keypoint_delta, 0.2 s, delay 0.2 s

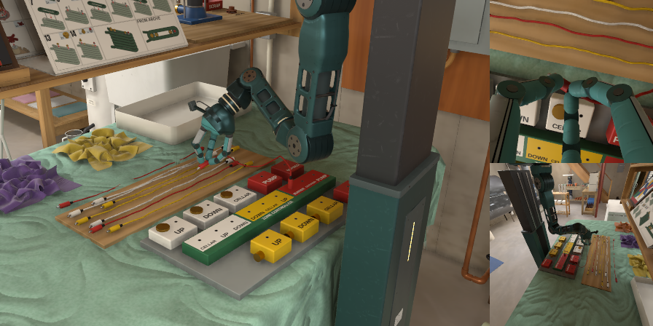R -90 631 1411, -27 96 4, 83 21 51, 8, tips 0 -20 153, 5 3 148, -10 6 150. Base. Camera 1549, 1 42 91, 100 -2 0

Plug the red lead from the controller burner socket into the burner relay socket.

R548485535563512545581496527t500500500i483490486m514491491 B500500500
